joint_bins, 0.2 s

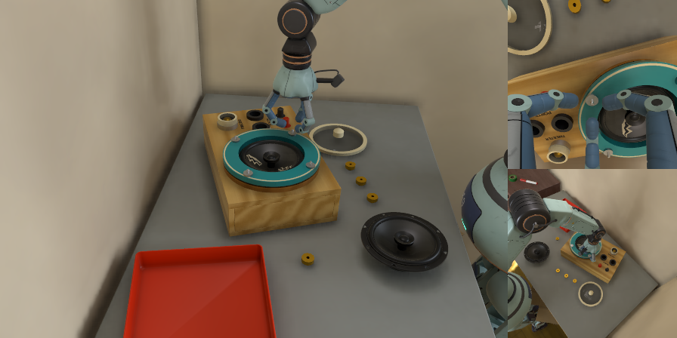R joints 2 29 101 1 45 -78, 502 -20 136, 0 0 -100, 26 96 0, 33, tips 0 -29 133, 20 11 133, -20 11 132. Torso joints 318. Base. Camera 318 918 688, 23 -78 -58, -96 -28 1

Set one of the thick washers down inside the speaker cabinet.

128 129 128 128 127 128 52 128 130 128 128 128 128 128 128 128 128 128 128 128
